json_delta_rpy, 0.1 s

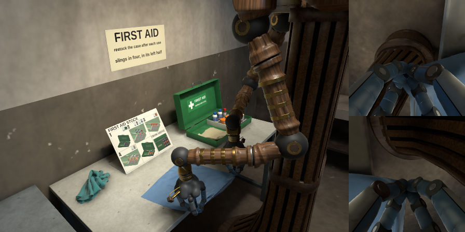R 164 73 864, -16 12 -98, -65 73 20, 0, tips 0 -10 181, 10 1 179, -1 10 180, -10 -1 178. L 205 433 864, -17 -9 -98, 80 57 -19, 0, tips 0 9 180, 11 2 181, 1 -10 179, -10 -2 178. Base. Camera -231 1122 1678, 56 -73 -40, -81 -59 -5

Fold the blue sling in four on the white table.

{"right": {"position": {"x": 0.0, "y": 0.0, "z": -2.5}, "thumb": {"thumb_x": 0.0, "thumb_y": -19.0, "thumb_z": 7.5}, "index": {"index_x": 21.5, "index_y": 0.0, "index_z": 10.5}, "middle": {"middle_x": 0.0, "middle_y": 22.5, "middle_z": 11.0}, "ring": {"ring_x": -21.5, "ring_y": 0.0, "ring_z": 10.5}}, "left": {"position": {"x": 0.0, "y": 0.3, "z": -2.6}, "thumb": {"thumb_x": 0.0, "thumb_y": 18.5, "thumb_z": 7.0}, "index": {"index_x": 23.0, "index_y": 0.0, "index_z": 11.0}, "middle": {"middle_x": 0.0, "middle_y": -21.0, "middle_z": 10.0}, "ring": {"ring_x": -21.0, "ring_y": 0.0, "ring_z": 10.0}}}
